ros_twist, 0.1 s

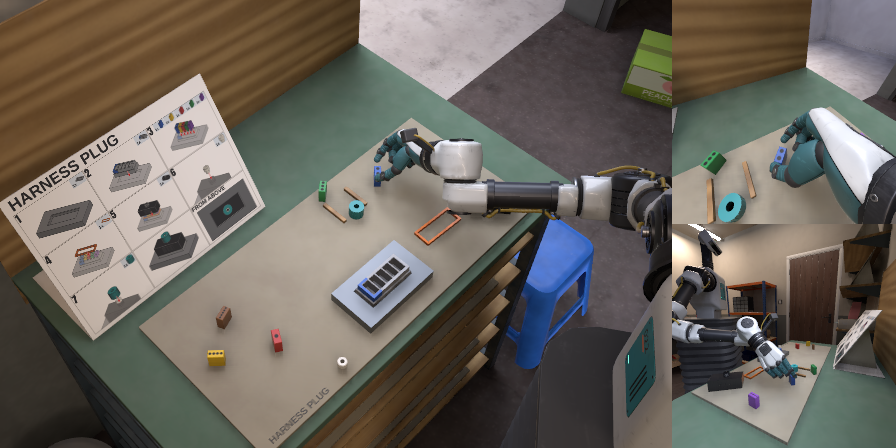R 460 -548 54, 61 12 -78, 20 -98 0, 20, tips 16 22 124, 16 71 125, 6 44 73, -10 40 65, -21 39 59. Base. Camera 356 480 1247, 11 -59 -80, -98 -20 1

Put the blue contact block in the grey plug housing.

twist: {linear: {x: 0.001, y: -0.003, z: -0.019}, angular: {x: 0.00, y: 0.00, z: 0.00}}
gripper: {position: 0.020}
thumb: {thumb_x: -0.016, thumb_y: -0.097, thumb_z: 0.017}
index: {index_x: -0.016, index_y: 0.109, index_z: 0.017}
middle: {middle_x: -0.002, middle_y: 0.000, middle_z: 0.023}
ring: {ring_x: 0.000, ring_y: -0.003, ring_z: 0.024}
little: {little_x: -0.009, little_y: 0.000, little_z: 0.017}
cmd_vel: {linear: {x: 0.000, y: 0.000}, angular: {z: 0.00}}
